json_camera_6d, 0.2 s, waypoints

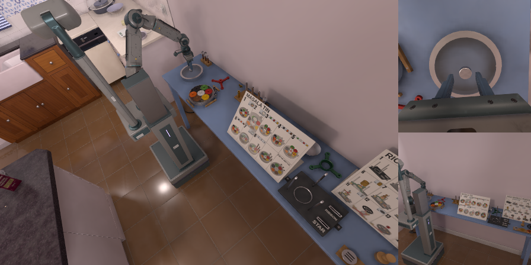R -73 -545 1488, 18 55 82, -40 -72 57, 48. Base. Camera 993, -18 -55 -82
{"arm": {"position": [-0.073, -0.545, 1.488], "rotation": [-0.901, 0.424, -0.089, -0.396, -0.722, 0.568], "gripper": 0.048}, "base": [0.000, 0.000, 0.000]}

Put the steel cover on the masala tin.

{"arm": {"position": [-0.069, -0.536, 1.504], "rotation": [-0.901, 0.424, -0.090, -0.396, -0.722, 0.567], "gripper": 0.048}, "base": [0.000, 0.000, 0.000]}
